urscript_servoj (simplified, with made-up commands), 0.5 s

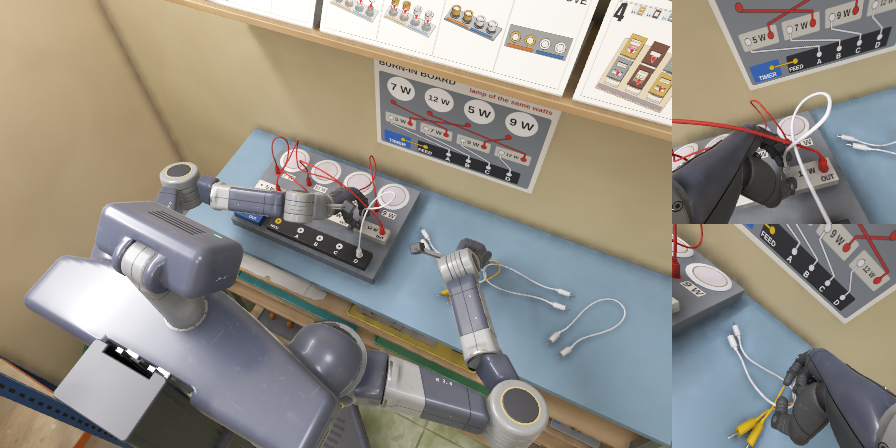R joints 72 83 -101 103 56 -51 43, 509 -309 60, 0 1 -100, 100 0 0, 8, tips 17 30 106, 18 63 108, 6 43 74, -10 40 66, -22 39 60. L joints 23 72 -91 99 32 -69 98, 524 -31 86, 9 -38 -92, -99 -14 -4, 22, tips 15 -28 124, 24 -65 125, 6 -65 125, -10 -40 68, -21 -39 61. Torso joints 525. Base. Camera -112 -419 1202, 44 33 -83, 47 -88 -9
right: servoj([1.2581, 1.4502, -1.7613, 1.7991, 0.9841, -0.8927, 0.7492])
right: rq_move(235)
right: set_thumb([0.017, 0.030, 0.106])
right: set_index([0.018, 0.063, 0.108])
right: set_middle([0.006, 0.043, 0.074])
right: set_ring([-0.010, 0.040, 0.066])
right: set_little([-0.022, 0.039, 0.060])
left: servoj([0.4069, 1.2514, -1.5876, 1.7307, 0.5657, -1.2105, 1.7098])
left: rq_move(196)
left: set_thumb([0.015, -0.028, 0.124])
left: set_index([0.024, -0.065, 0.125])
left: set_middle([0.006, -0.065, 0.125])
left: set_ring([-0.010, -0.040, 0.068])
left: set_little([-0.021, -0.039, 0.061])
set_torso([0.525])
set_base([0.000, 0.000, 0.0000])

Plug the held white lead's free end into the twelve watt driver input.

right: servoj([1.2584, 1.4499, -1.7617, 1.7998, 0.9830, -0.8927, 0.7499])
right: rq_move(233)
right: set_index([0.018, 0.063, 0.107])
right: set_middle([0.006, 0.044, 0.074])
right: set_little([-0.021, 0.039, 0.060])
left: servoj([0.4055, 1.2672, -1.5577, 1.7137, 0.6371, -1.2123, 1.6675])
left: rq_move(213)
left: set_thumb([0.015, -0.033, 0.124])
left: set_index([0.024, -0.061, 0.125])
left: set_middle([0.006, -0.060, 0.125])
left: set_ring([-0.010, -0.040, 0.067])
left: set_little([-0.021, -0.039, 0.059])
set_base([0.000, 0.000, 0.0004])
